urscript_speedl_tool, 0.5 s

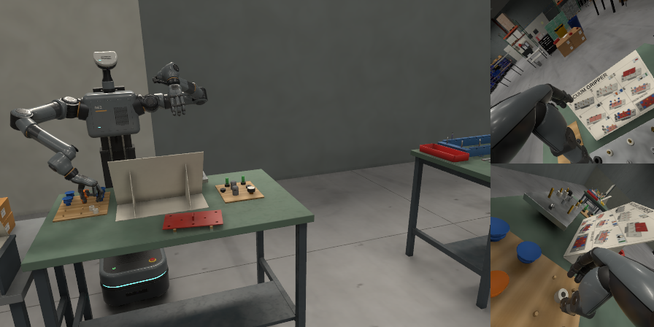R -748 629 1582, 1 100 -1, 97 -1 25, 39, tips 16 19 124, 26 74 125, 6 74 125, -13 40 66. L -364 266 1817, 0 100 0, -34 0 94, 96, tips 17 13 122, 29 -106 123, 6 -107 125, -18 -107 121. Base. Camera 692, -1 29 96, 100 4 0

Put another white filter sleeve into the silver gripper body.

speedl(in_tool([-0.002, -0.004, 0.016, 0.00, 0.00, 0.00]), a=5) # right
rq_move(152) # right
set_thumb([0.000, 0.000, 0.000]) # right
set_index([0.000, 0.000, 0.000]) # right
set_middle([0.000, 0.000, 0.000]) # right
set_ring([0.000, 0.000, 0.000]) # right
speedl(in_tool([0.000, 0.000, 0.000, 0.00, 0.00, 0.00]), a=5) # left
rq_move(0) # left
set_thumb([0.000, 0.000, 0.000]) # left
set_index([0.000, 0.000, 0.000]) # left
set_middle([0.000, 0.000, 0.000]) # left
set_ring([0.000, 0.000, 0.000]) # left
set_base([0.000, 0.000, 0.000])
